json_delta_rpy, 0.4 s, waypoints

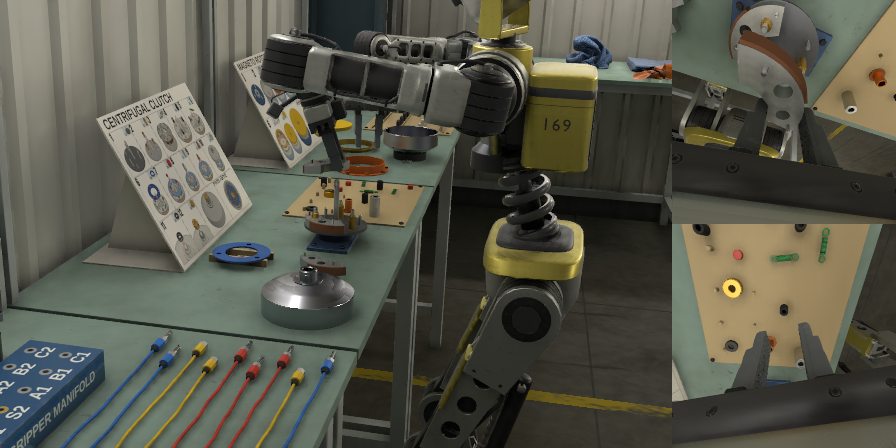R 339 -280 137, 0 0 -100, -94 -35 0, 31. L 340 -31 151, -34 -6 -94, 19 -98 0, 33. Base. Camera -89 1574 560, 25 -92 -31, -96 -27 3

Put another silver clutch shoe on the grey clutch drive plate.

{"right": {"position": {"x": 0.0, "y": 0.0, "z": 0.2}, "rotation": {"roll": -0.1, "pitch": 0.0, "yaw": 0.1}}, "left": {"position": {"x": -4.5, "y": -21.9, "z": -51.4}, "rotation": {"roll": -0.2, "pitch": -0.3, "yaw": -9.5}, "grip": 0.21}, "base": {"forward": -0.1, "left": 0.0, "turn_left": 0.0}}
